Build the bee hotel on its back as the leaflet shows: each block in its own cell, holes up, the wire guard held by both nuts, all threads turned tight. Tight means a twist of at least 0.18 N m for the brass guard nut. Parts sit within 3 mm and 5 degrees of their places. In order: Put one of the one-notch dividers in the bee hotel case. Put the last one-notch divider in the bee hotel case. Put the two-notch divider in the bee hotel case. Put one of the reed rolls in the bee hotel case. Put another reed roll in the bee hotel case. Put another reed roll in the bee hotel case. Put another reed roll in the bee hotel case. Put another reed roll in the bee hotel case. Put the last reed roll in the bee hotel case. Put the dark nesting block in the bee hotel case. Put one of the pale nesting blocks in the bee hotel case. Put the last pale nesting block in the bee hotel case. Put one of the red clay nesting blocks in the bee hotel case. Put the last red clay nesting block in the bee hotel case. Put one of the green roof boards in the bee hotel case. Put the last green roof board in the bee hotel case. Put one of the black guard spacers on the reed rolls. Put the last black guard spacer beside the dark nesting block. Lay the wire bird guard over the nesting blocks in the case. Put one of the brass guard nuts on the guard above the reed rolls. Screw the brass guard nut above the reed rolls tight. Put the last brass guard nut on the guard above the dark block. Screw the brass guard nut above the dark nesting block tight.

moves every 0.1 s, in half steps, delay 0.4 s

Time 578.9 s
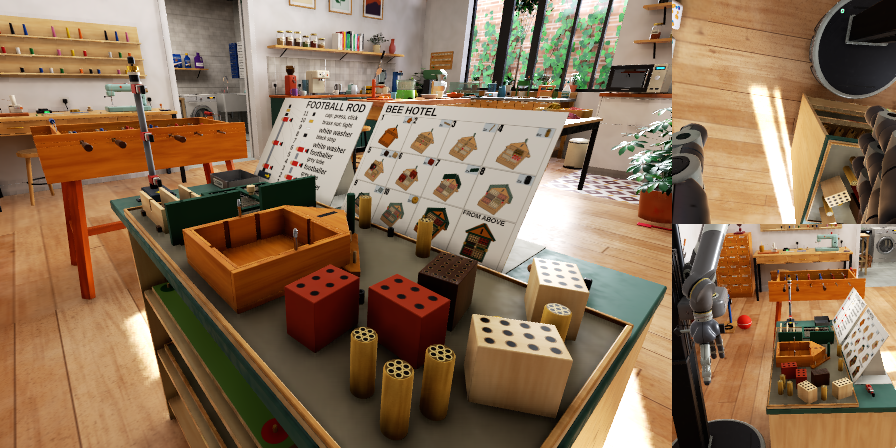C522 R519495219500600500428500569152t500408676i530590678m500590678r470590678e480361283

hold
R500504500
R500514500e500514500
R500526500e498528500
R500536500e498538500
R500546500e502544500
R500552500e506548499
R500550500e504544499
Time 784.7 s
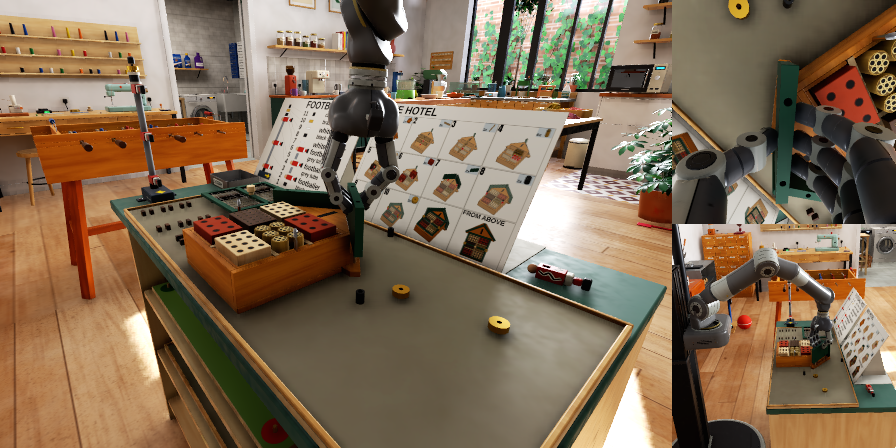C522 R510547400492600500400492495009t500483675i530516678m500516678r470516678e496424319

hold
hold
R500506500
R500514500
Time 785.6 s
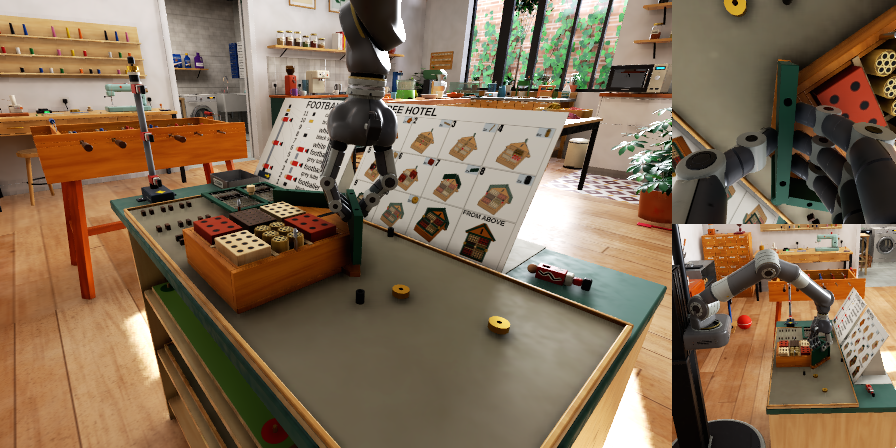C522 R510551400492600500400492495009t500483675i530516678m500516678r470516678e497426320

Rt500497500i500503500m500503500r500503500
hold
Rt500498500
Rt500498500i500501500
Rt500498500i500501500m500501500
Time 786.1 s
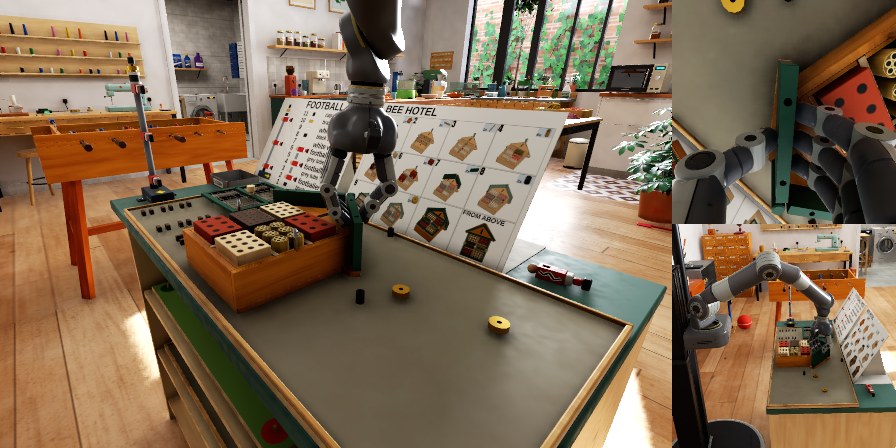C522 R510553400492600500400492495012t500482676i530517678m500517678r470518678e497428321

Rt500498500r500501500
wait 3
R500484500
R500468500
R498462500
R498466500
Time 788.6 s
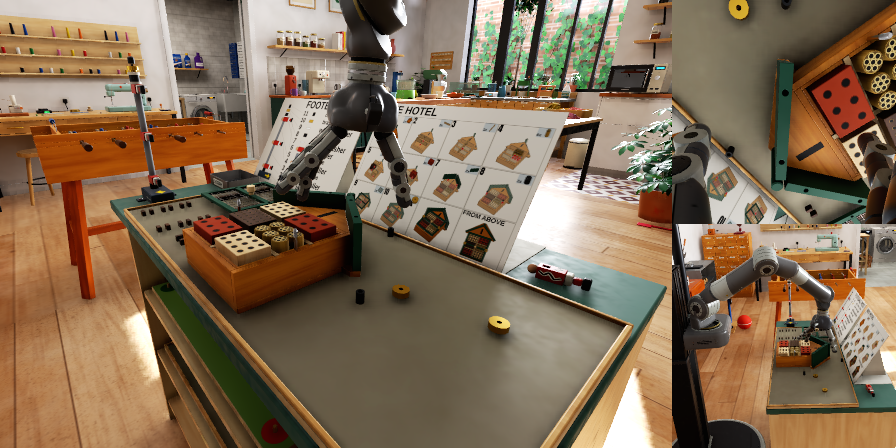C522 R509545400492600500400492495152t500411678i530622660m500589679r470621660e495423319

R500470490500528498500t500508500m500488500
R499470482500532500500t500507500m500488500
R501472478500534502500t500506500m500488500
R502478473500534500500t500507499m500488500
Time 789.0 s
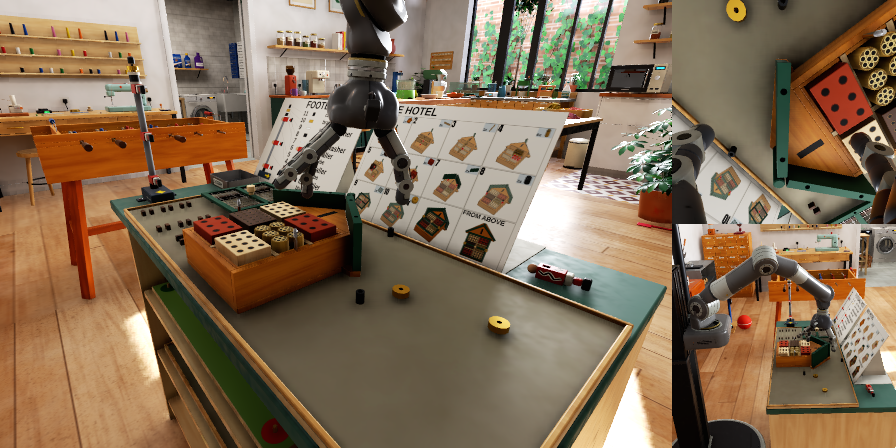C522 R509543400492600501400492499139t500417676i530624657m500579678r470625657e494422318

R502484471500534500500t500507499m500488500
R500488472500534500500t500508500m500488500
R502490471498534500500t500509500m500488500e490480477
R499492470498534502500t500509500m500488500
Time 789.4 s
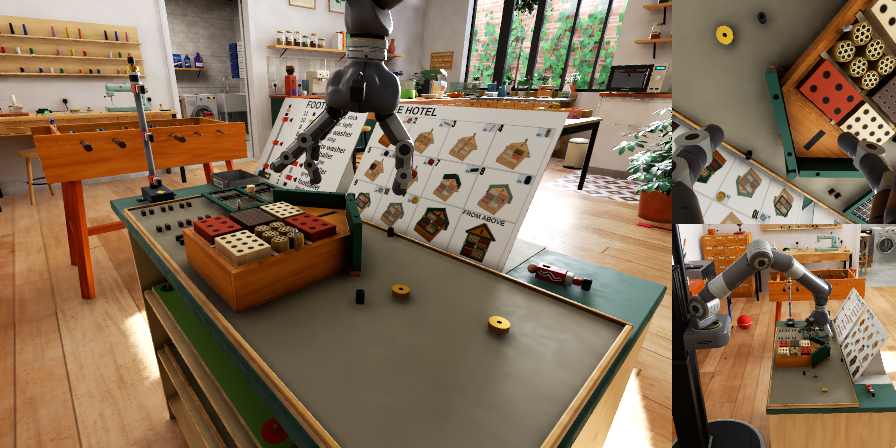C522 R509537396493600502403493523117t500426676i530624657m500566678r470625657e491415314

R499494470500534500500t500510500m500488500
R502496471500534500500t500510500m500488500
R500498474500534500500t500510500m500488500
R500500472500534500500t500509500m500488500
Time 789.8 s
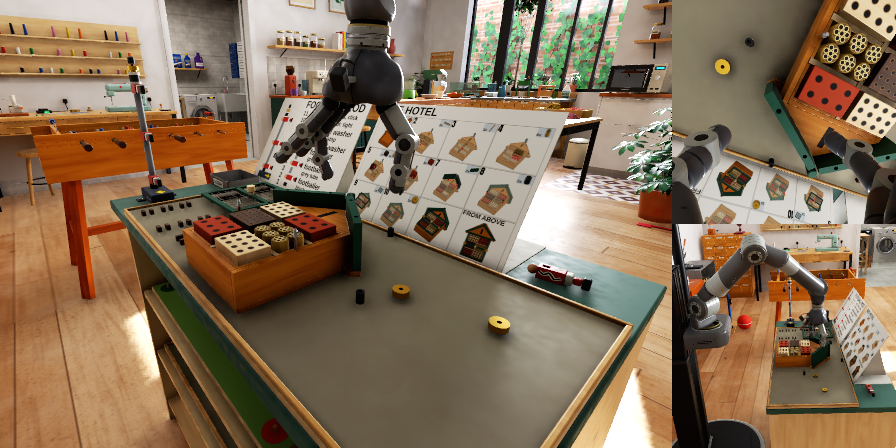C522 R510534390495600504413493549094t500434676i530624657m500551678r470625657e488410310

R502500471500534500500t500511500m500488500
R500502472500534500500t500512500m500494500
R500504472498534500500t500512500m500495500
R500504474498534500500t500512500m500496500
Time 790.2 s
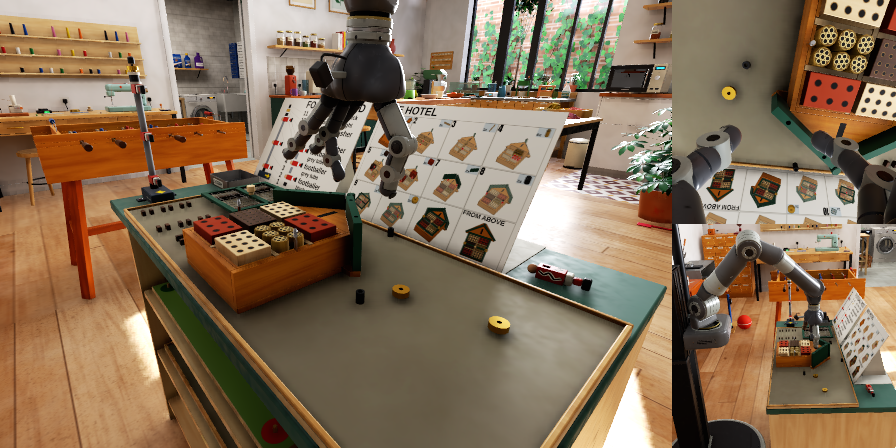C522 R510533384496600505429493570069t500445676i530624657m500537678r470625657e484405306

R500506474500534500500t500512500
R500510474500534500500t500512500
R500514476500534500500t500502499m500496499
R501516478500534500500t500508497i500498502m500486495r500497502
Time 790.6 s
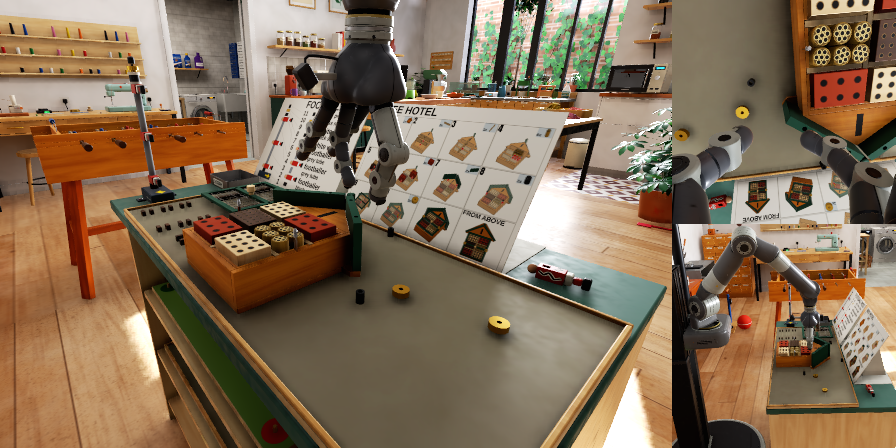C522 R510534377497600506451494587046t500457676i530624657m500527678r470625657e480401304

R501518480500534500500t500502500i500500499m500499500r500500499
R501520482500534500500t500508499i500498501m500494498r500499501
R499522482500534500500t500500501i500502498m500508502r500502498
R499524484500534500500t500501500i500503497m500501500
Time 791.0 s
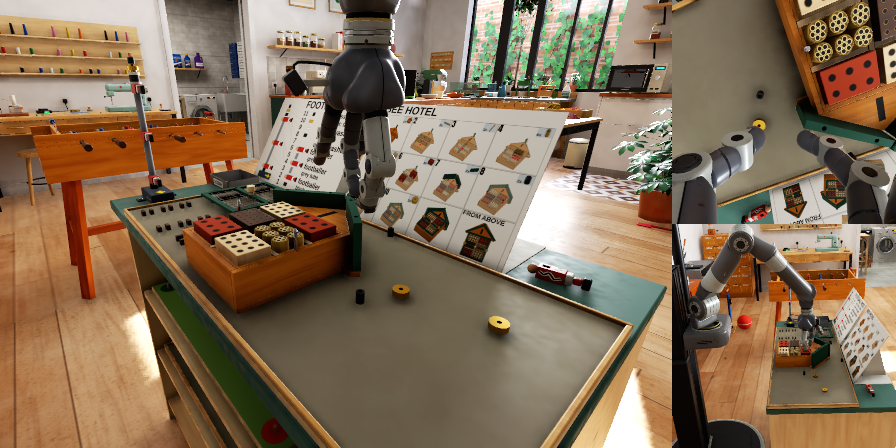C522 R510535372499600506473494596032t500469676i530624657m500524678r470625657e478399303

R500524486500534500500t500500501m500506502
R500526490500534500500i500505496r500505496
R500528490498534500500i500503497r500505496
R499530492498534500500
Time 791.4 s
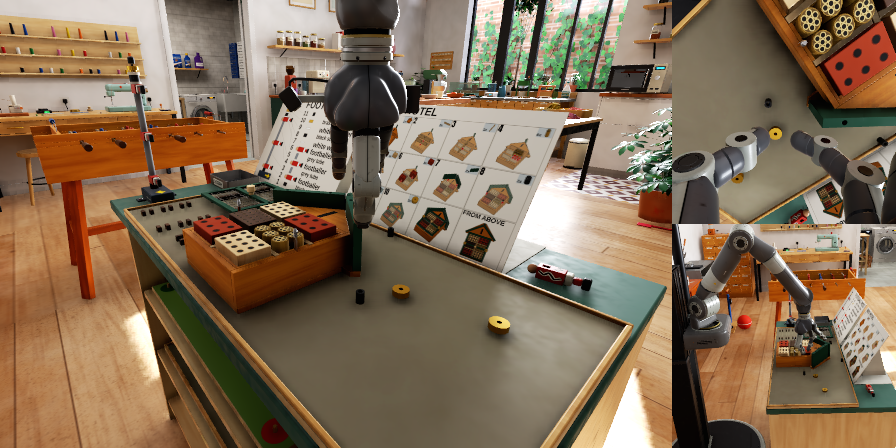C522 R510541367501600507503493600020t500474675i530619662m500517676r470625657e476398305

R499532494500534500500i500505496m500501500
R499532494500534500500i500503497
R499534494500534500500
R499536496500532500500i500505496
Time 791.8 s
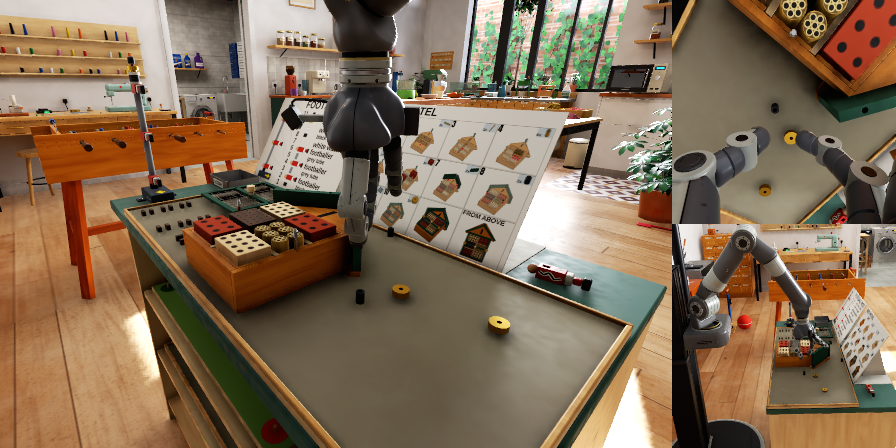C522 R511546364502600506530494595026t500474676i530621660m500522678r470623659e477400309

R500534498500530498500i500503497
R500524500500522498500
R498516500500514500500i500505496
R502508498i500503497
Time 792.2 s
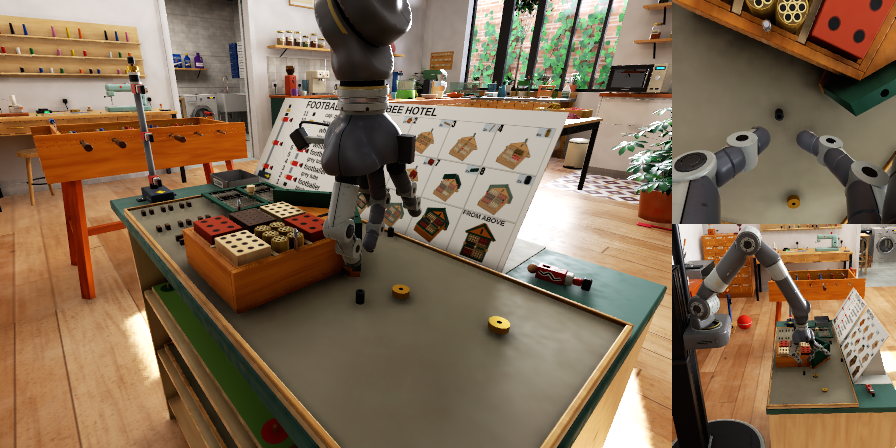C522 R510554363503600505555495584026t500474676i530619662m500523678r470625657e478403315

hold
R498500500i500505496
Ri500505496
R500500500
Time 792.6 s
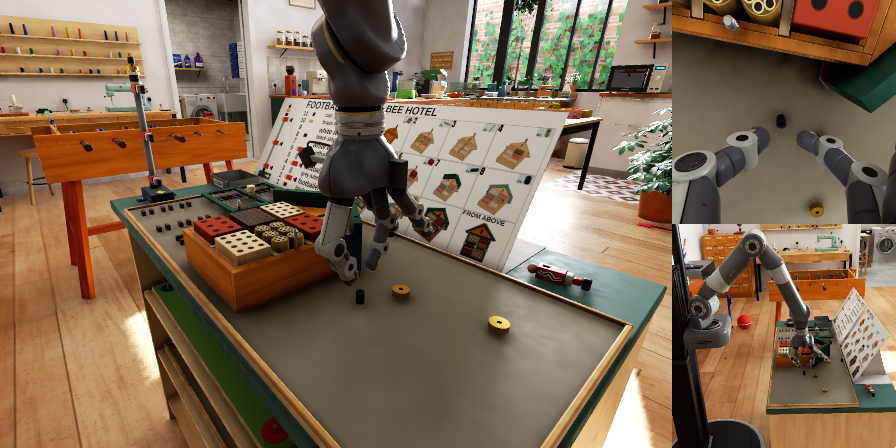C522 R510560363504600504569495572026t500474676i530619662m500523678r470625657e478406320

Ri500504496
R500504500t500502500i500502498m500498500
R500514500t500506498i500499501m500491497r500498502
R500524500t500502499i500501500m500497499r500499500
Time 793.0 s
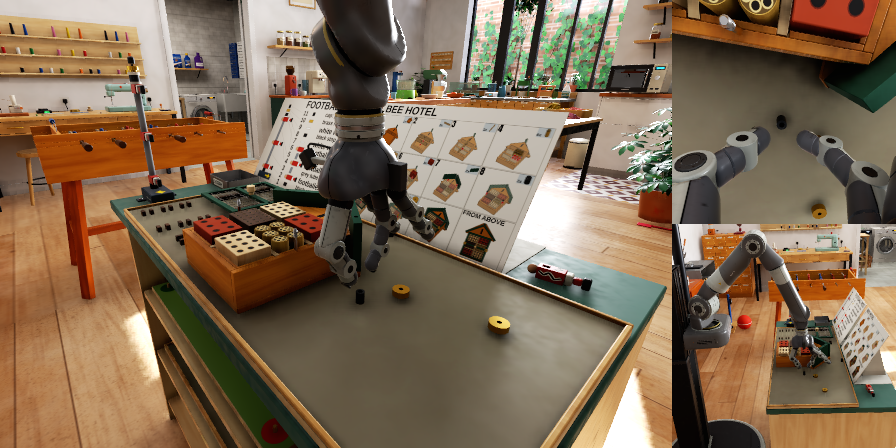C522 R510560363504600504569494572026t500474676i530621660m500523678r470625657e478406320

R500534500t500507498i500496503m500491497r500498502
R502534500t500501500i500500499m500500501r500501499
R500528500t500504499i500498501m500494499r500500499
R500516500t500498501i500505496m500506502r500503497
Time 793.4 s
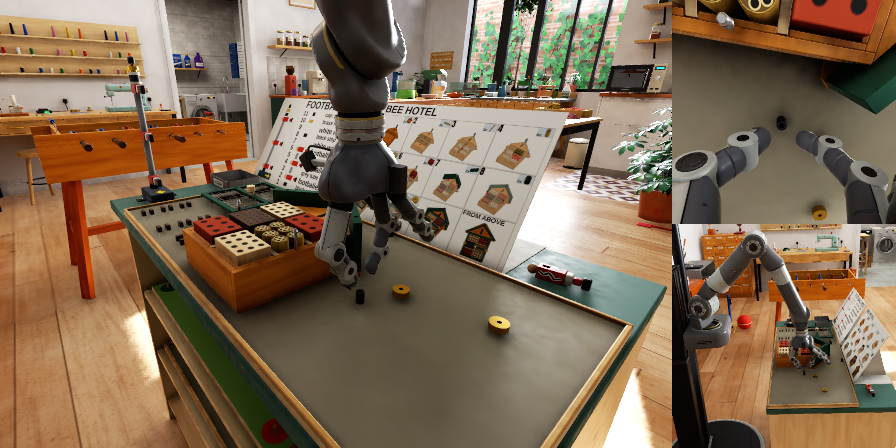C522 R510562363504600504569494572022t500475676i530624657m500521677r470624657e479407321

Ri500508493m500505502r500504496
Rr500503497
Rt500502501i500504496m500497501r500505496
Rt500503501
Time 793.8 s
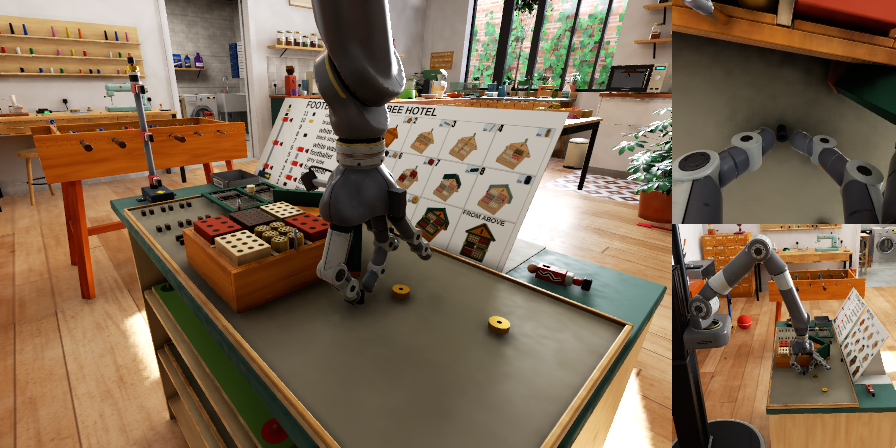C522 R511569363504600504569495572013t500479674i530618662m500516676r470622660e482411324

Rt500504501m500495500
Rt500501500i500502498m500498499
Rt500504498i500502498m500493497r500501499
Rt500503500i500503497m500499500r500502498
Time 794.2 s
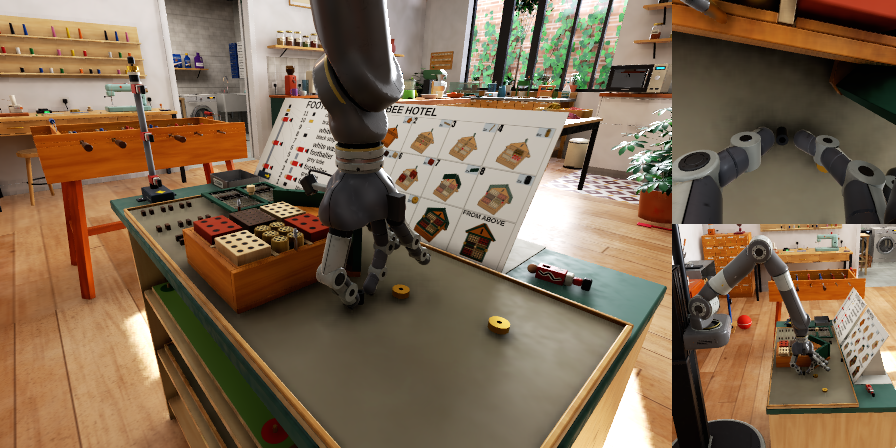C522 R511569363504600504569494572018t500478675i530625657m500520678r470620662e482412325

Rt500503499m500496499r500501499
Rt500507498i500500499m500490497r500499501
R500498500t500510496i500496503m500484493r500495504
R500488500t500508497i500494505m500487495r500492507
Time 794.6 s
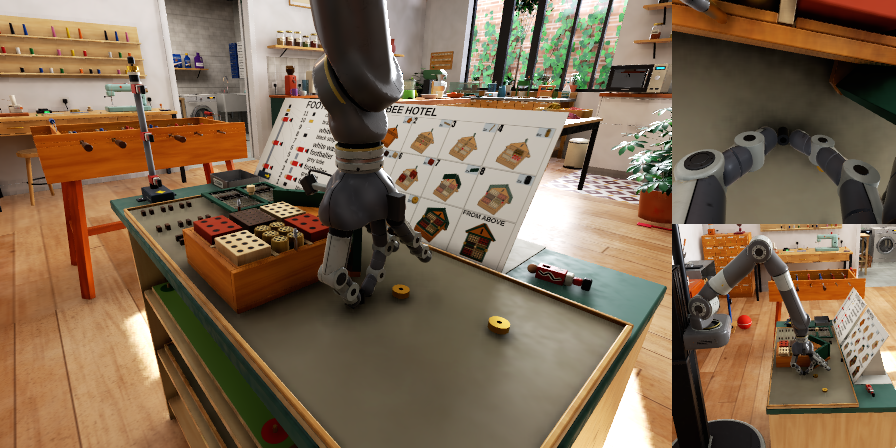C522 R511569363504600504569494572010t500481676i530621660m500515677r470623659e482412325

R500478500i500495504m500489496r500491507
R500472500t500506498i500496503m500491497r500492506
R500474500r500494504e495484481
R500484500t500505498i500497502m500492497
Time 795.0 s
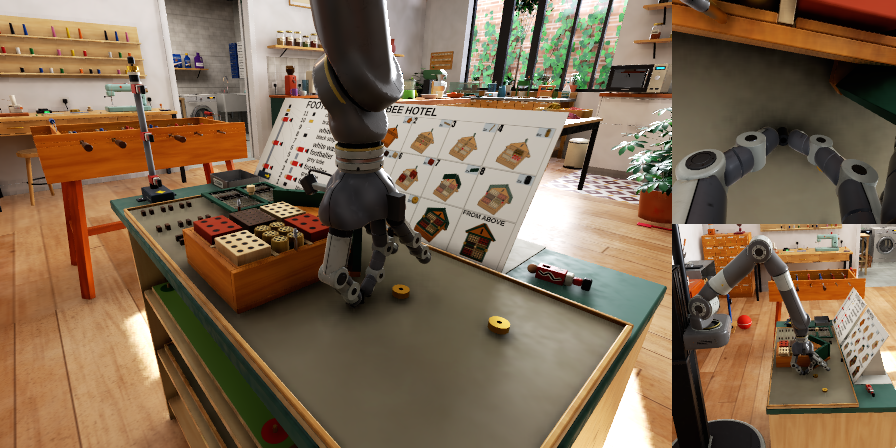C522 R511569363504600504569494572007t500483676i530616664m500513677r470620661e482412325

Rm500493497
Rt500504499r500503498
Ri500501499m500494498r500505496
R500498500r500506496
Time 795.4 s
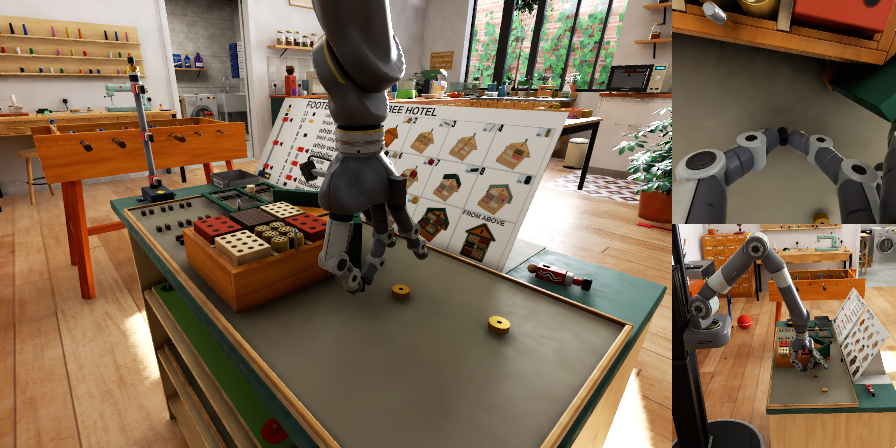C522 R511564363504600504569494572007t500483675i530610669m500514678r470609670e480408322

R500486500500502500500r500506496
R498472502500506500500t500504499i500499500
R494450503500510500500t500503499m500494498r500506496
R488434504500512500500m500495498r500505496
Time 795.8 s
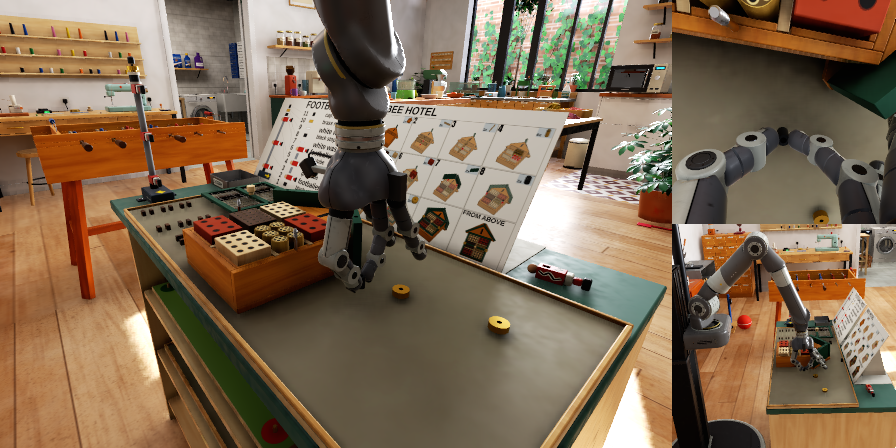C522 R511563363504600504569494572008t500483676i530608670m500514678r470605672e480408321

R477426508500516500500i500499501r500505496
R464428516500518500500t500502499i500500499m500496498r500504497
R443450525500518500500i500502499r500506496
R428474532500518500500i500503498r500506495
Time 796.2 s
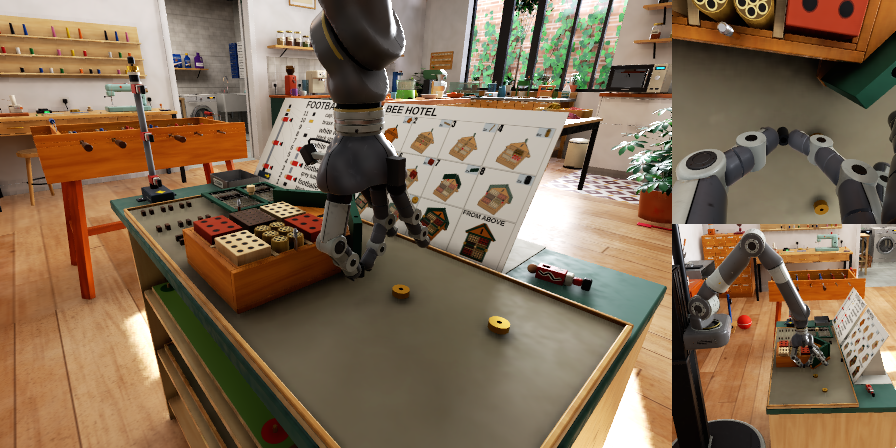C522 R510559363504600504571494570008t500483676i530608670m500514678r470609670e477403319

R426492532498516502500t500504499i500502499m500494498r500504497
R434502529498514502500t500505498i500497502m500493497r500499500
R454512517500510500500i500494503m500492497r500494504
R477514510i500493504
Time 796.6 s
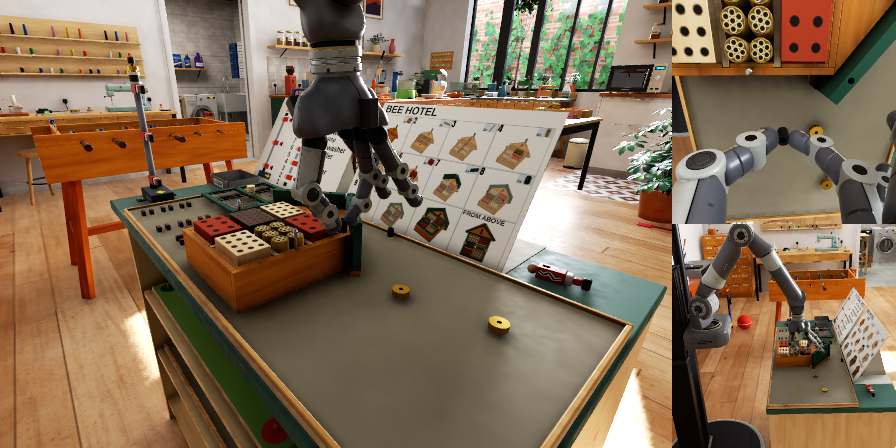C522 R502542366505600504580493559008t500482676i530607670m500514678r470612667e464394315

R492510503i500494504r500492505
R498504500500500502500t500505498i500493504r500492505
Rr500492505
Ri500497501m500491497r500493504
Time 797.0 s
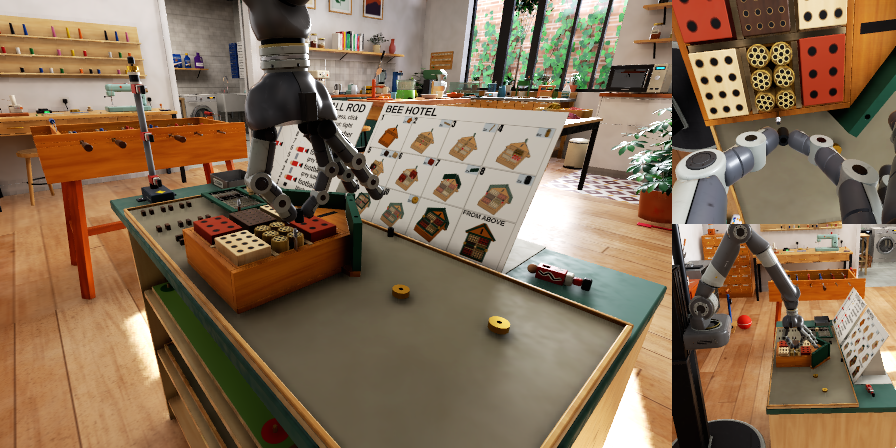C522 R488542372506600503586494550008t500483676i530607670m500514677r470613667e456392320

Ri500497501
R500502500
R500506500i500497501r500498501
R500512500
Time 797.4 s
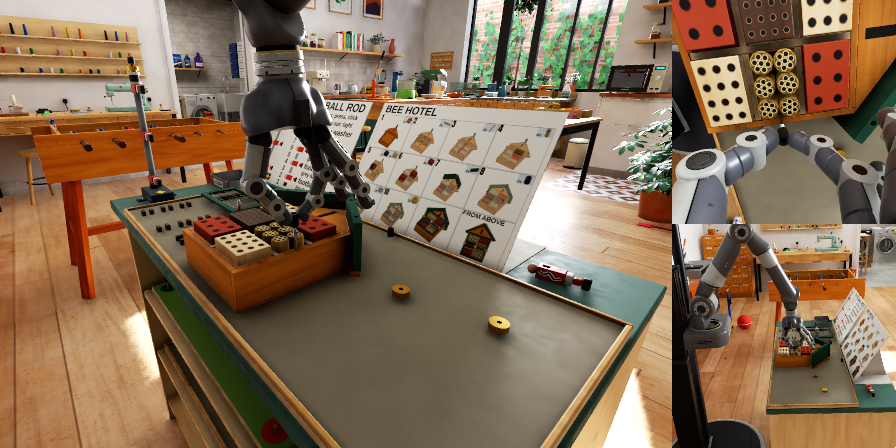C522 R486543373505600503587494550008t500483676i530600674m500514677r470605671e457393321

R500516500i500501500m500492497
R500510500
hold
Rt500504499i500502499m500493498r500501499
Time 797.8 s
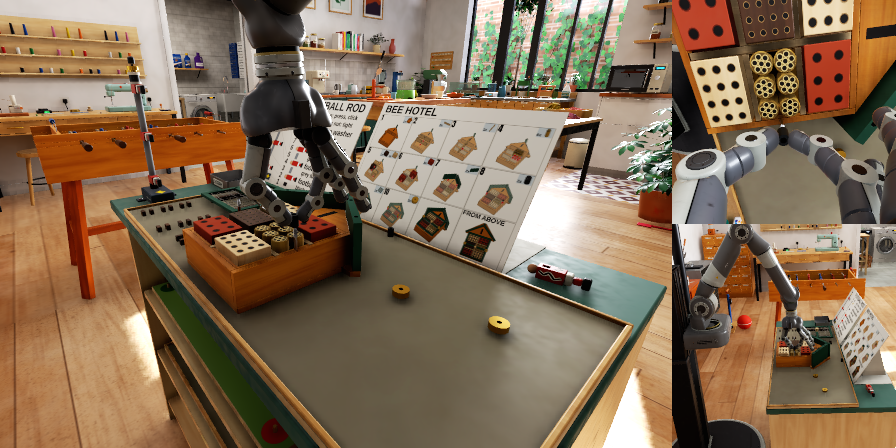C522 R486544373505600503587494550007t500483676i530596676m500514678r470600674e457393322

hold
R500502500i500502498
R500510498t500504499i500503498r500502499
R500518498t500503499i500504498m500495498r500503498
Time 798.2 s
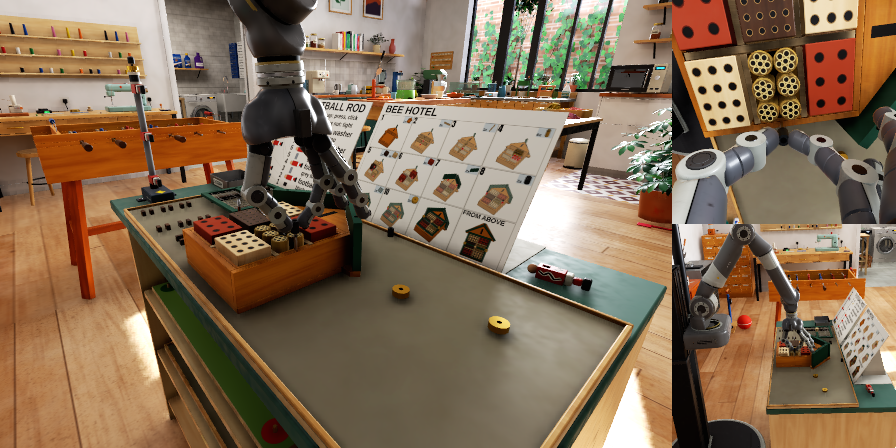C522 R486546373505600503587494550007t500483676i530597676m500514678r470599675e458394323

R500520500502500500500i500506497m500496498r500505497
R500518500t500502500m500497499
R502510500t500501500i500499500m500499500r500500501
R502508500t500498501i500496502m500499500r500497502
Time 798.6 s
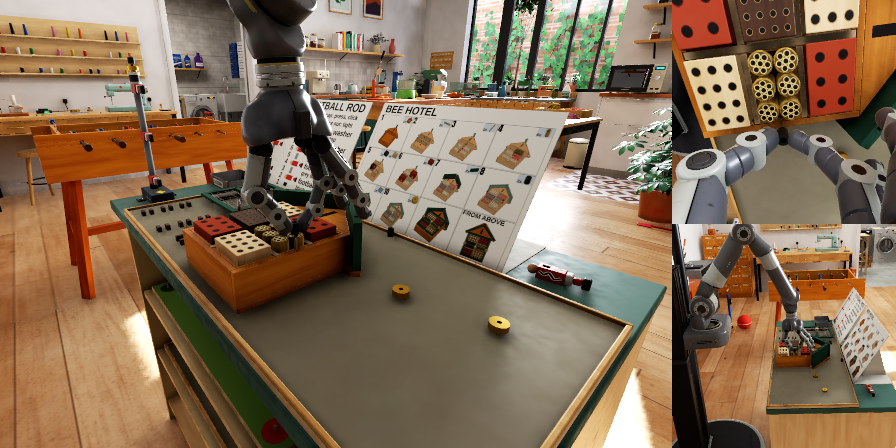C522 R487547373505600503587494550008t500483676i530598674m500514678r470599674e458395324

Rt500496501m500501500
Rt500495500m500503499
Rt500494500m500504499
Rt500494501
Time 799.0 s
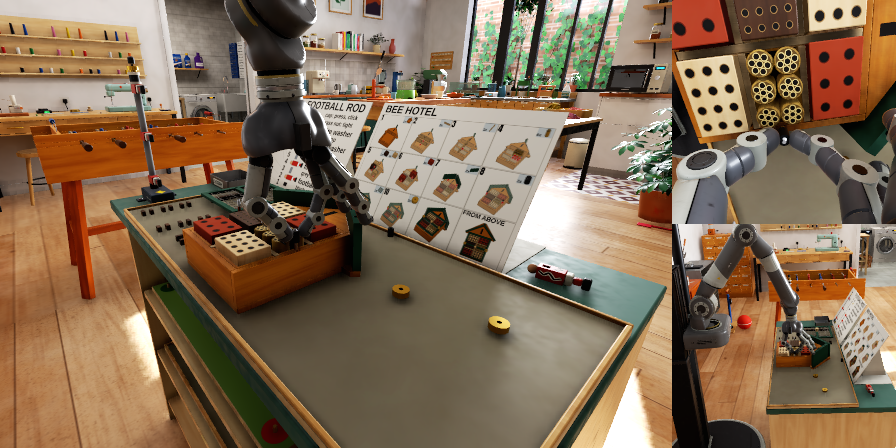C522 R487550373505600504587494550008t500484675i530604672m500515678r470604672e460396325

Rt500493502
Rt500493502
Rt500492502
Rt500492503
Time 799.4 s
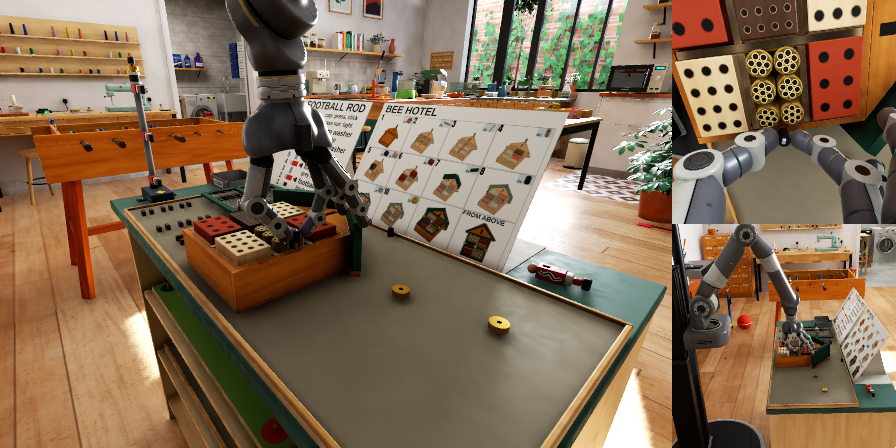C522 R487550373505600504587494550012t500482674i530600674m500518678r470600674e460396325

hold
Rt500492503
R498504498t500490503i500507496m500502500r500507496
R498490498t500489503i500514491r500515490
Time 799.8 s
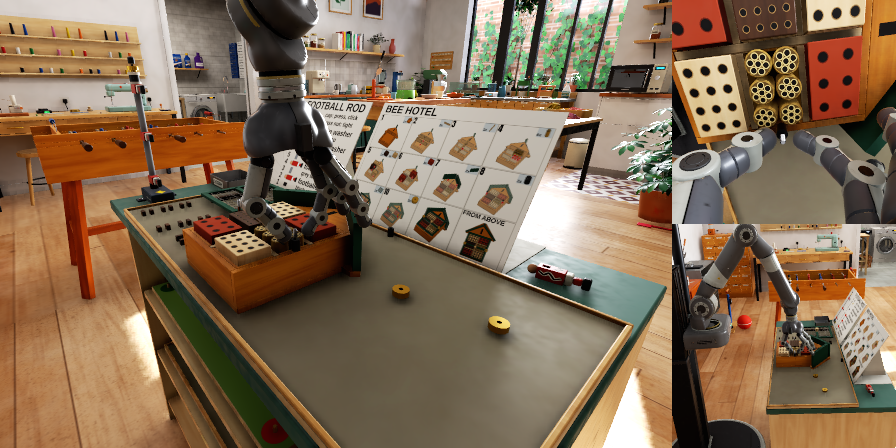C522 R487550373505600504587494550016t500480674i530600674m500519678r470600674e460396325

R500474500500502500500i500519488r500516490
R510452511500508500500t500499501i500517489r500515489
R520442523500514500500t500505499i500511492r500511492
R535458539500524500500i500506495r500507494
R545482552498532500500t500505499
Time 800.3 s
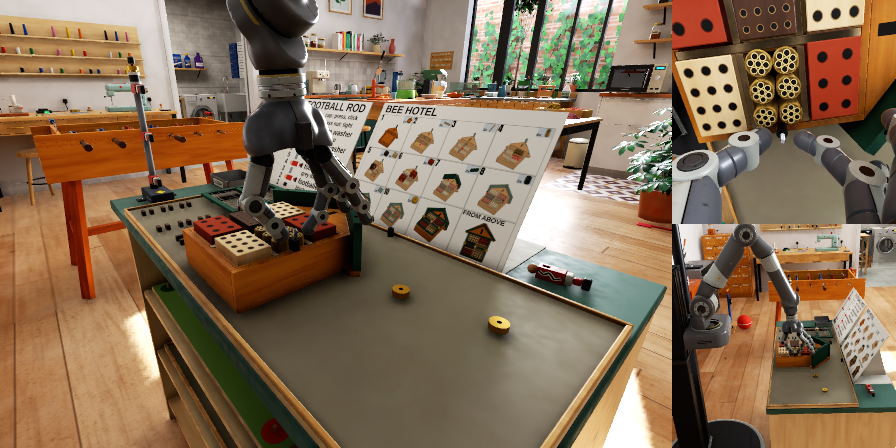C522 R487549373505600504587494550024t500473676i530606670m500521678r470606670e459396324

R548496557498534500500r500502498e521528533
R547498555500534500500i500501499e521528533
R544498550500534500500e516526534
R540498548500534500500
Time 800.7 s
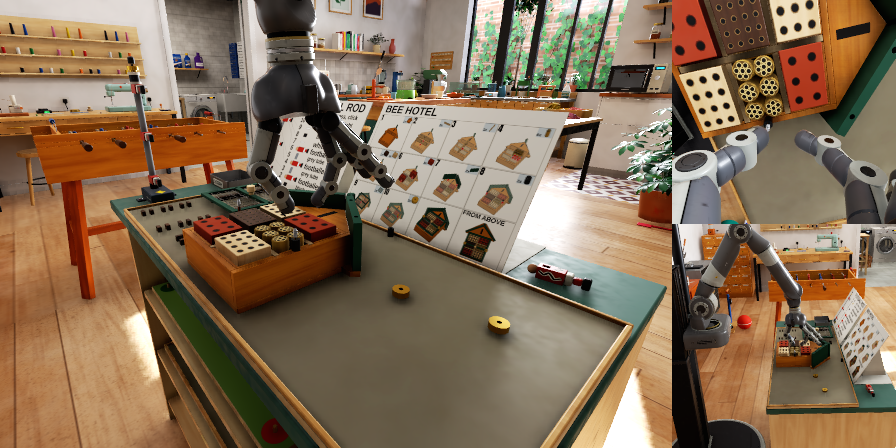C522 R491539378506600504592493539025t500473677i530623659m500521678r470623659e456393322

R540500546500534498500
R540500546502534498500
R540500546502534500500
R539500544500534500500
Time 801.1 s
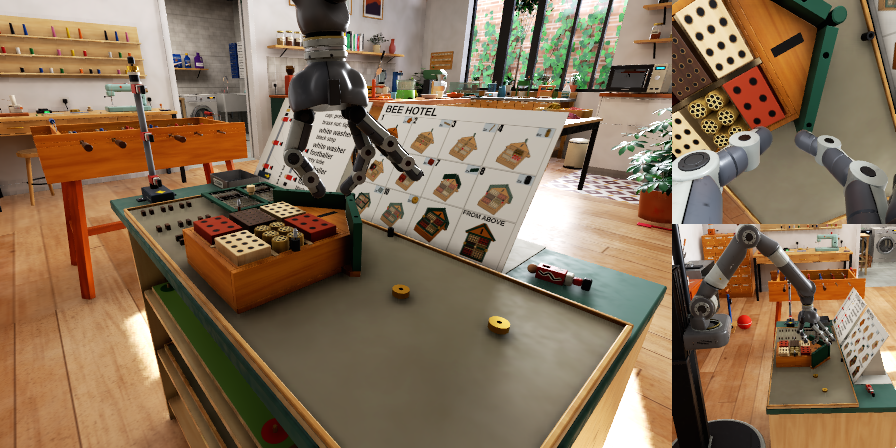C522 R501538390505600501599495513022t500476676i530624657m500521678r470624657e461399330

R539502544500534498500
R537502545502534498500
R537504545502534500500
R539508544500534500500
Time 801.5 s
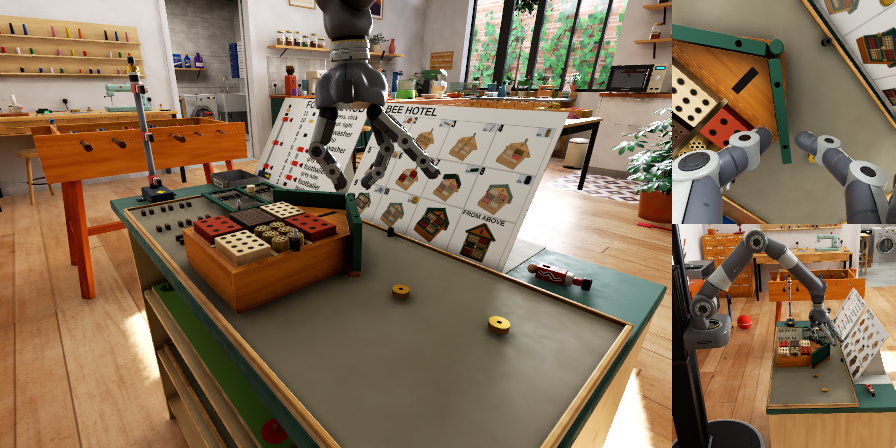C522 R510538400505600500599495486022t500476676i530624657m500521678r470624657e463406338

R539518544500534500500
R537528543500534498500
R534540537500534498500
R528552534502534500500
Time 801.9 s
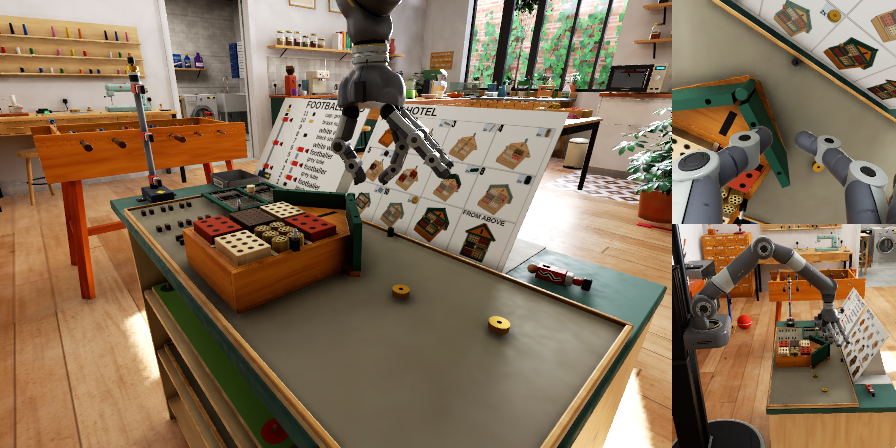C522 R519539410505600498592495460022t500476676i530624657m500521678r470624657e466415346

R522562525502532500500
R514564514502530498500
R507552507502522498500
R503536504502514500500
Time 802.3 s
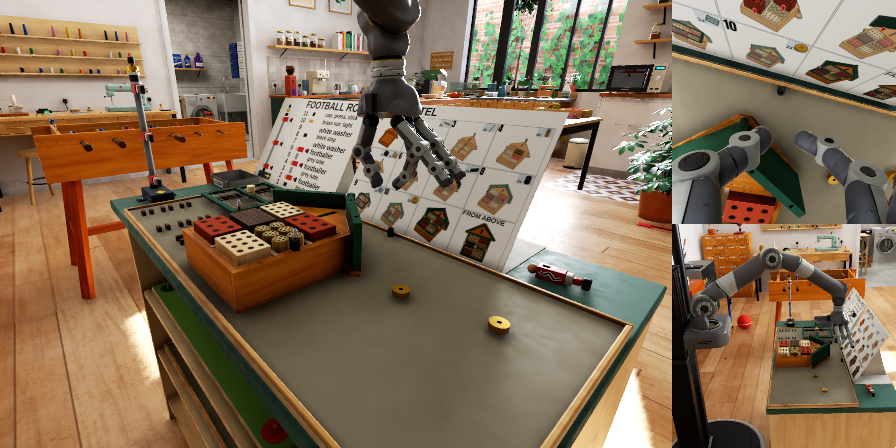C522 R527545420504600496577494437022t500476676i530624657m500521678r470624657e469429355

R500518502
R500506498
hold
hold
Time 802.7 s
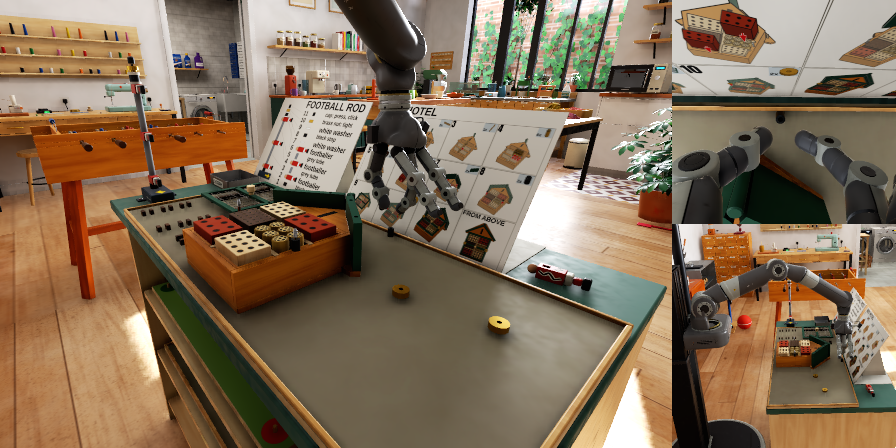C522 R530558424503600495561494421022t500476676i530624657m500521678r470624657e472442360

R500508500t500503499m500498500
R500520500t500504499i500499501m500496499r500499501
R500530500t500502500i500501500m500498501r500501500
R500534500t500504499i500499501m500496499r500499501
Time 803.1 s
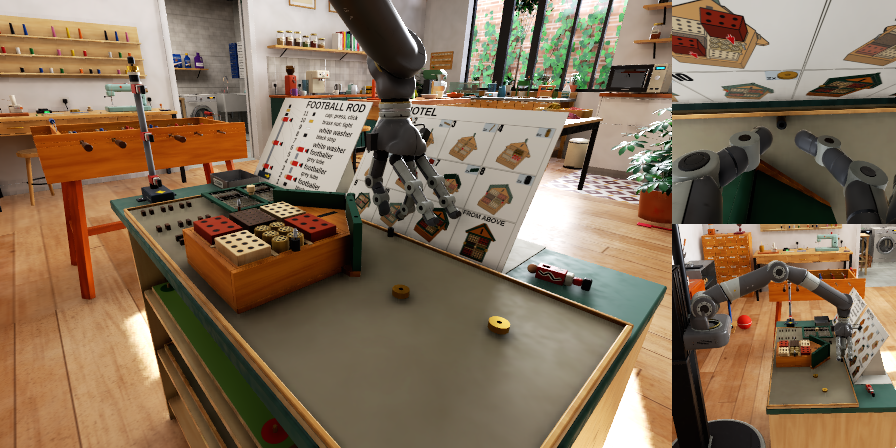C522 R530560424503600496559495420022t500476676i530624657m500521678r470624657e472443361

R500530498t500500501i500500499m500501500r500500499
R500522500t500499500m500501500
R500512500t500499500i500503497r500504496
R500508498500502498500r500503497
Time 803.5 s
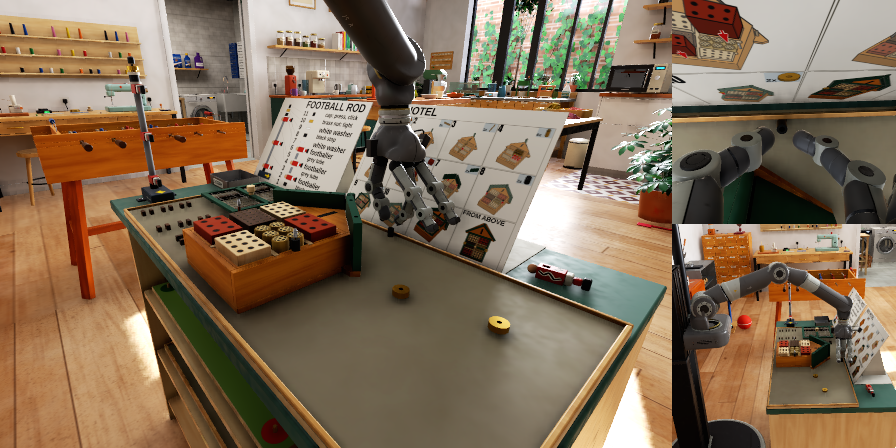C522 R530564424503600496559495420017t500479676i530625657m500519677r470625657e473446361

Rt500498501r500503497
Rt500503501i500504497m500496500r500504497
hold
Rm500496500
